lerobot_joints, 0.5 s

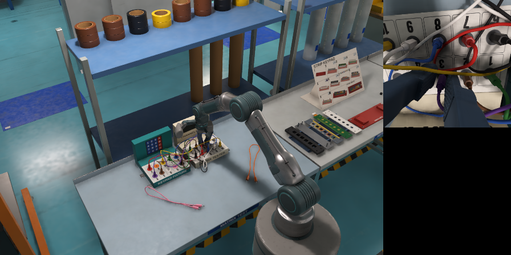R joints 0 49 79 -3 47 25, 706 -14 65, 8 -4 -100, 39 92 0, 16. Torso joints 204. Base. Camera -483 817 1347, 65 -42 -63, -57 -82 -3
{"j1.pos": 0.4, "j2.pos": 49.2, "j3.pos": 78.9, "j4.pos": -2.7, "j5.pos": 47.1, "j6.pos": 24.5, "grip.pos": 18, "t1.pos": 204.0, "forward.pos": 0.0, "left.pos": 0.0, "turn_left.pos": 0.0}

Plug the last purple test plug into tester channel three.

{"j1.pos": 0.5, "j2.pos": 49.2, "j3.pos": 79.2, "j4.pos": -2.8, "j5.pos": 46.6, "j6.pos": 24.5, "grip.pos": 0, "t1.pos": 204.0, "forward.pos": 0.0, "left.pos": 0.1, "turn_left.pos": 0.0}
